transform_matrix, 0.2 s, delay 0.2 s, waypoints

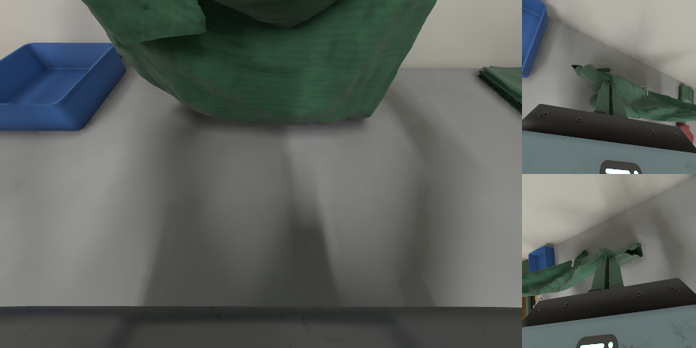R 616 -270 413, 62 25 -75, 0 -95 -32, 4. L 625 265 415, 62 -24 -75, 0 -95 31, 3. Base. Head 0 54. Camera 219 0 392, 58 0 -81, 0 -100 0
right matrix: 0.788 -0.003 0.615 0.616 -0.197 -0.948 0.248 -0.270 0.583 -0.317 -0.748 0.413; gripper: 0.004
left matrix: 0.787 0.004 0.618 0.625 0.197 -0.950 -0.243 0.265 0.585 0.313 -0.748 0.415; gripper: 0.003
base: 0.000 0.000 0.000
head: 0.001 0.951

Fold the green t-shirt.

right matrix: 0.746 -0.008 0.666 0.618 -0.228 -0.943 0.244 -0.269 0.626 -0.334 -0.705 0.482; gripper: 0.006
left matrix: 0.705 0.011 0.709 0.624 0.257 -0.936 -0.241 0.265 0.661 0.352 -0.663 0.484; gripper: 0.000
base: 0.000 0.001 0.000
head: 0.001 0.948
